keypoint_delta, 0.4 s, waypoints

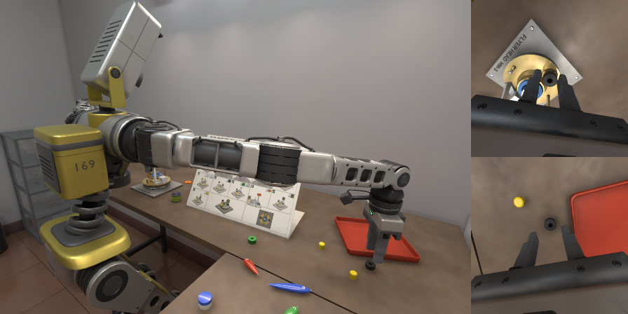R 361 398 517, 0 100 0, 19 0 98, 39. L -397 368 1050, 0 100 0, 2 0 100, 28. Base. Camera 453, 0 28 96, 100 -1 0

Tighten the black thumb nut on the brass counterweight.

R499500500 L501499499481501498518501505 B500500500
